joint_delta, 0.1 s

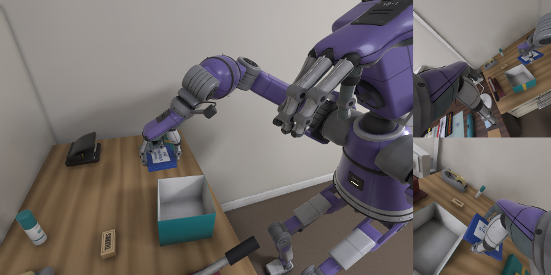R joints 152 35 -107 81 83 -66 50, 675 -163 147, 0 0 -100, 100 -3 0, 45, tips 15 6 125, 15 87 126, 6 45 63, -10 42 56. L joints 163 29 -72 90 90 -108 61, 492 80 368, 0 0 -100, -100 0 0, 96, tips 15 12 123, 21 -106 124, 4 -106 125, -13 -107 122. Torso joints 272. Camera 730 244 465, -35 -78 -52, -93 36 8

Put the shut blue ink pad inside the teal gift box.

R515440490524485466613485t501521499i501480499m500500500r500500500 L498501500503500501501500 T501
